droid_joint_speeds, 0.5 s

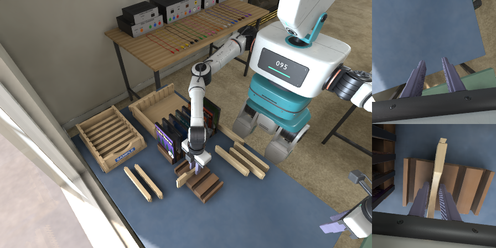R joints 80 4 -91 49 -97 82 -134, 577 -42 818, 1 0 -100, 0 100 0, 24. L joints 104 65 -93 78 -79 100 -89, 478 437 1008, -3 -13 -99, -98 22 0, 38. Torso joints 353. Base. Camera 917 279 1693, -43 -48 -77, -74 68 -1

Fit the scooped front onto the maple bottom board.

[0.00, 0.02, 0.01, 0.02, 0.00, -0.01, 0.00, 1.00, 0.00, 0.00, 0.00, 0.00, 0.00, 0.00, 0.00, 0.70, 0.000, 0.000, 0.000, 0.000]
